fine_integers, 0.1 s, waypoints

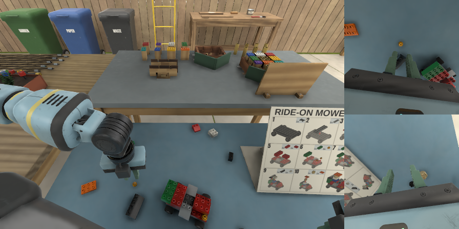R 359 -280 862, 0 -1 -100, -100 3 0, 41. L 359 224 827, 0 -1 -100, 44 -90 1, 22. Base. Head 20 43. Camera 199 29 1295, 69 25 -68, 34 -94 0
35910,-28039,86222,21879,-22499,101,4082,35940,22411,82689,30538,7061,-9,2219,0,0,0,3464,7511

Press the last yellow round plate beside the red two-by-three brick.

35947,-28080,86215,21881,-22541,151,4082,36213,23977,79334,30424,7497,-15,2219,53,44,2,3463,7508
